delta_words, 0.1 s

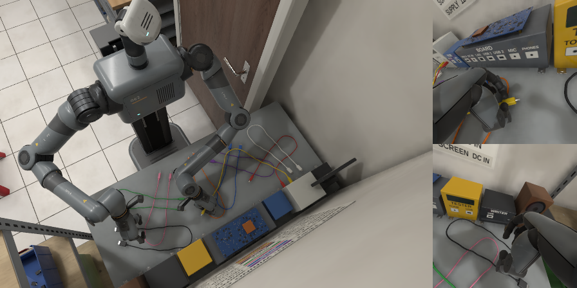R -214 1205 88, 23 97 12, 14 9 -99, 13, tips 17 26 108, 26 67 109, 6 44 75, -13 40 67. L 44 1334 181, -7 99 -14, -96 -3 27, 0, tips 17 -34 108, 25 -56 110, 6 -45 64, -13 -42 57. Base. Camera 1342, 7 93 36, 100 -7 0

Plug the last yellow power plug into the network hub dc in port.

R right 0t500500500i500500500m500500500r500500500 L right 4 up 8 away 3 tipaway 0t506473482i498525478m500500500r500500500 B500500500
